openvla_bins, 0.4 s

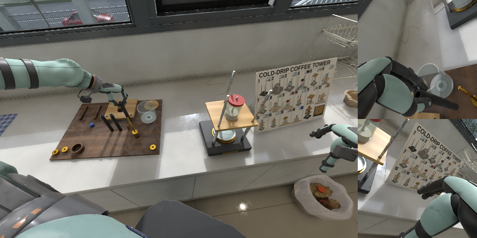R 355 79 346, 4 64 77, 38 -72 58, 81, tips 13 -10 103, 18 89 104, 3 90 105. L -245 -66 585, 4 64 77, -78 50 -38, 9, tips 13 -26 104, 19 -47 105, 5 -48 105. Base. Head 22 45. Camera 1384, -4 -64 -77

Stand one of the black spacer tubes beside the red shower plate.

128 128 128 128 128 128 255 128 128 128 128 128 128 128 128 128 168 111 95 129 165 171 0 128 125 127 128 129 128 128 129 128 128 128 128 128 128
